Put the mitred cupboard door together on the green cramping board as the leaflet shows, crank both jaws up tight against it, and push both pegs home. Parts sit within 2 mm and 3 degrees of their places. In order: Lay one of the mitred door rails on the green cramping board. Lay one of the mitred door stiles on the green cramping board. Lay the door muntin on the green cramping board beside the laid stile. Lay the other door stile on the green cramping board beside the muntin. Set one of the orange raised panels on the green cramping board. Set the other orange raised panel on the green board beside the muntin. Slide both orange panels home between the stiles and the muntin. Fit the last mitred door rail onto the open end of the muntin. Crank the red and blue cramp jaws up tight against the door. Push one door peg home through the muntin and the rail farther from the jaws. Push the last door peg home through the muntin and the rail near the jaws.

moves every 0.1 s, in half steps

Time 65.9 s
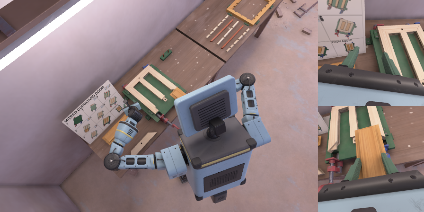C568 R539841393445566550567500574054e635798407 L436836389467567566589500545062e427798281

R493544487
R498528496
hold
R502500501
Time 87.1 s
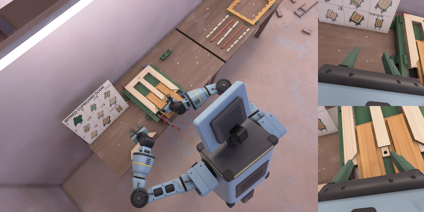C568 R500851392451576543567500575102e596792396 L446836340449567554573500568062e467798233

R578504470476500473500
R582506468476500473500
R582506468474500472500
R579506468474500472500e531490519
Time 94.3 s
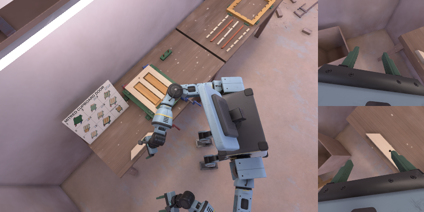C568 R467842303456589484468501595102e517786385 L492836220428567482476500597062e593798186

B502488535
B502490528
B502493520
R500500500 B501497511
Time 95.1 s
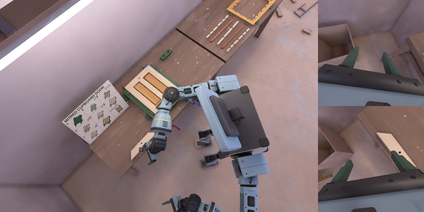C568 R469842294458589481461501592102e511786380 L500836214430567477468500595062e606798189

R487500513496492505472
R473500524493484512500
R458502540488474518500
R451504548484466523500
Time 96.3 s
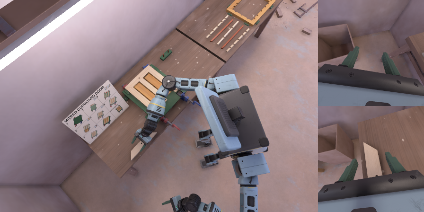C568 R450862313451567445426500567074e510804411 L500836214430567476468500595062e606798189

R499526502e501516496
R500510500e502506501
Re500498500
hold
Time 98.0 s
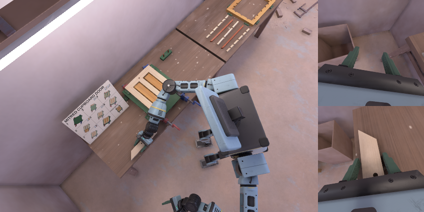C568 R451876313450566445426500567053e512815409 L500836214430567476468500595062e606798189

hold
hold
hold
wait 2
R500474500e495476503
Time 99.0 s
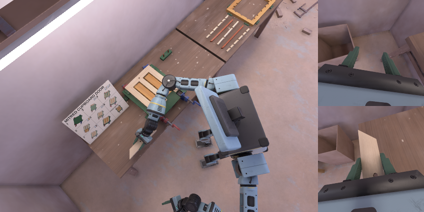C568 R451859313450566444426500567048e510804412 L500836214430567476468500595062e606798189

R500392500e500430510
R501414498e501448506
R501442498
R500472500
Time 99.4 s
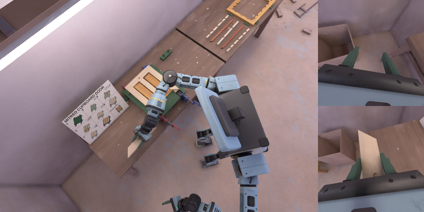C568 R451840313450566445426500567048e510793413 L500836214430567477468500595062e605798189

hold
R500500500
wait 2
B493499494
B480496484
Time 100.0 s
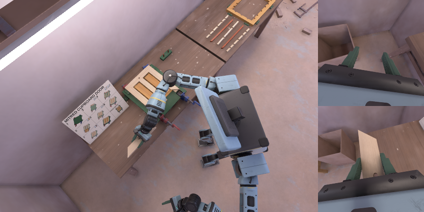C568 R451840314450567445426500567048e512792414 L499837215430567477469500595062e606798189

B466493473
B455491464
B447490457
B442490453
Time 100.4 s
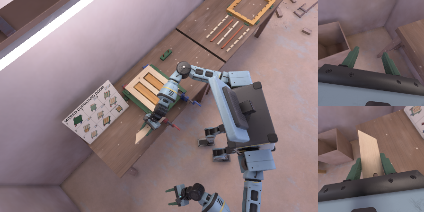C568 R468840338444566450433500575048e538792431 L505836235428567484479500598062e608798198

B441490452
B442490453
B448490458
B457492465
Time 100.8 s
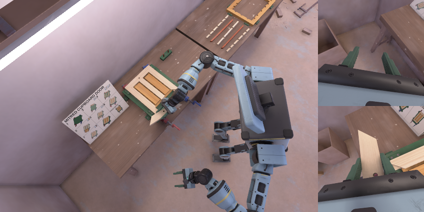C568 R494839367437566459445500583048e576792450 L517836259426567495493500600062e613798209

B469494474
B482496485
hold
R494504501500500497500
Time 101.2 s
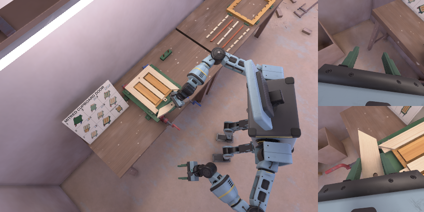C568 R505839377435566462449500586048e591792455 L522836268426567498498500600062e615798213

hold
hold
hold
hold
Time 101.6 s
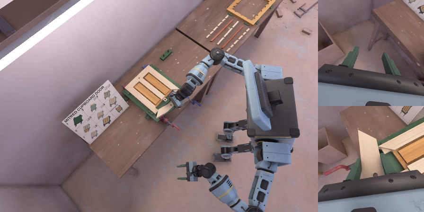C568 R504839377436567462449500586048e590792455 L521836268426567498498500600062e614798212

hold
hold
hold
R500498513500492500500
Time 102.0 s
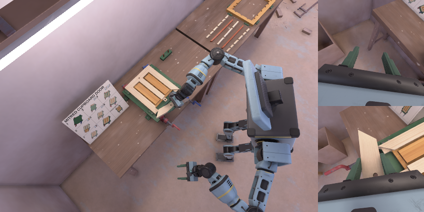C568 R504840377436567462449500586048e591792455 L521836268426567498498500600062e615798212

R497500526500482500500
R497504536500472500500
R497508539502466501500
R497518539500468503500
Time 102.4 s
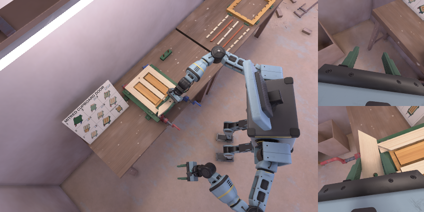C568 R503840384444567451434500575048e593795460 L521836268426567498498500600062e615798212

R497534533499476502500
R497544526500486500500
R500542513
R499528504
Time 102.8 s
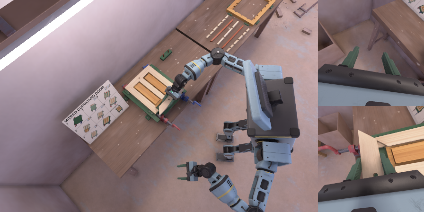C568 R503849389450566444425500566048e595803462 L521836268426567498498500600062e615798212

R500512500
hold
hold
R500502500
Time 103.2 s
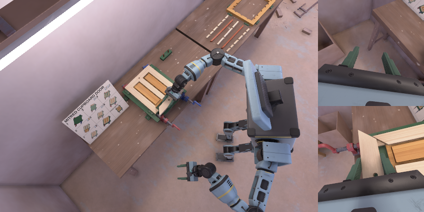C568 R503850389450566444425500567048e595803462 L521836268426567498498500600062e615798212

R500510500
R500520500
R500532500
R500540500
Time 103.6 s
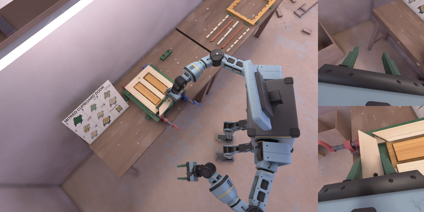C568 R503854389450566444425500567048e595806461 L521836268426567498498500600062e615798212

R502536501
R502526501
R500514500
R500510500
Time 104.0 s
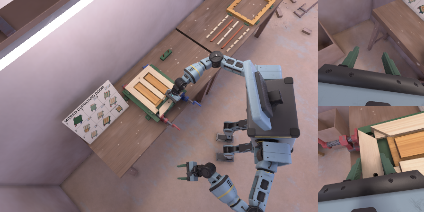C568 R503861389450566444425500567048e595809460 L521836268426567498498500600062e615798212

R498504503
R495502506
R491502508
R490502510
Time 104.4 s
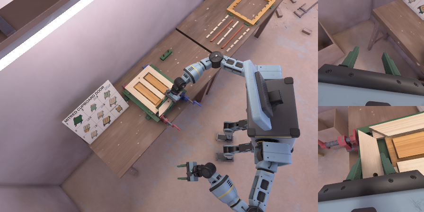C568 R501861391450566444425500566048e595810460 L521836268426567498498500600062e615798212

R491502508
R491502508
hold
hold
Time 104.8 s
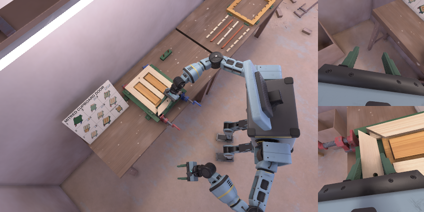C568 R500861392450566444425500567048e594811459 L521836268426567498498500600062e615798212

hold
R500502500502500501510
R500502500502500501507
R500498500
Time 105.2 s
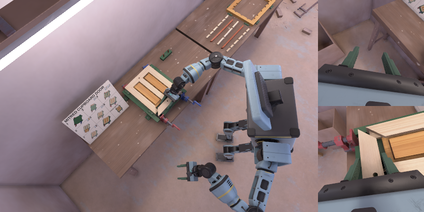C568 R500861392450566445425499567056e594811459 L521836268426567498498500600062e615798212

R500492500
R500482500
R500470500
R500462500
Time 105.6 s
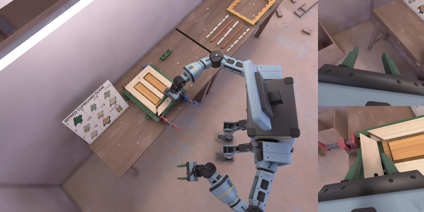C568 R500857392449566445425499567055e595809460 L521836268426567498498500600062e615798212

R505464497
R533478488e509470520
R560492476
R574502472
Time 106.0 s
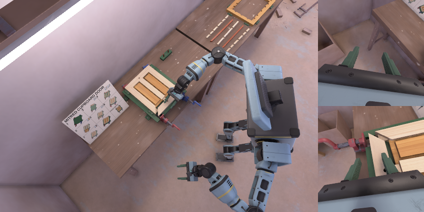C568 R507852389449566445425498567055e597803464 L521836268426567498498500600062e615798212

R574508472498500499500
R549522480
R517534491
R504538495
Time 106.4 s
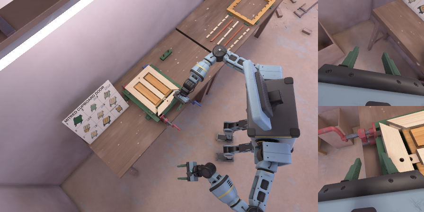C568 R518858385449566445426499567055e600802468 L521836268426567498498500600062e615798212

R497530500
R491516508
R483504515
R479500519
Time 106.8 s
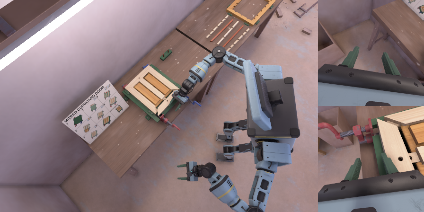C568 R515861387450566444425499567055e599805467 L521836268426567498498500600062e615798212

R479500519
R481500518e497496498
R483500515e495496496
R490500510e498500499
